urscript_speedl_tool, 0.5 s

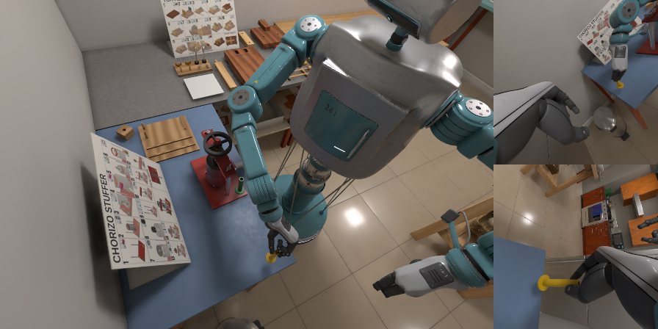R 161 712 164, -18 87 -47, 93 0 -37, 1, tips 16 36 123, 16 59 125, 7 44 69. L 367 538 65, 0 100 -1, 94 0 34, 19, tips 15 -23 124, 16 -70 125, 6 -44 74. Base. Camera 840, 8 83 55, 99 -10 0

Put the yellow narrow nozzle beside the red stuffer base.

speedl(in_tool([0.077, -0.045, -0.176, -0.02, 0.00, -0.02]), a=5) # right
rq_move(255) # right
set_thumb([0.000, 0.000, 0.000]) # right
set_index([0.000, 0.000, 0.000]) # right
set_middle([0.000, 0.000, -0.009]) # right
speedl(in_tool([0.000, 0.000, 0.000, 0.00, 0.00, 0.00]), a=5) # left
rq_move(206) # left
set_thumb([0.000, 0.000, 0.000]) # left
set_index([0.000, 0.000, 0.000]) # left
set_middle([0.000, 0.000, 0.000]) # left
set_base([0.000, 0.000, 0.000])
